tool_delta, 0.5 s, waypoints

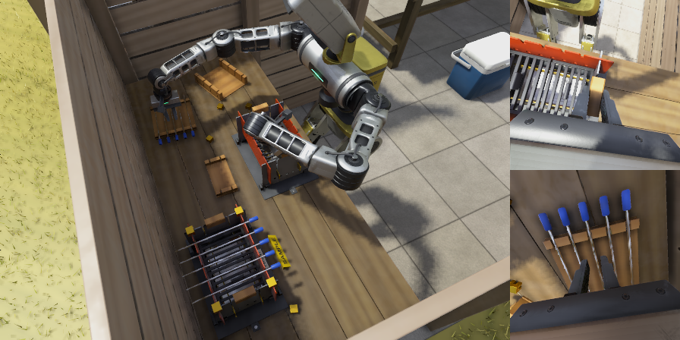R -396 1043 976, 0 100 0, -96 0 -28, 22. L 75 909 688, 49 85 21, 39 0 -92, 21. Base. Camera 1096, -3 83 56, 100 4 0

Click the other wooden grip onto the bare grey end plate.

R500500500 L487501524500499500480 B500500500
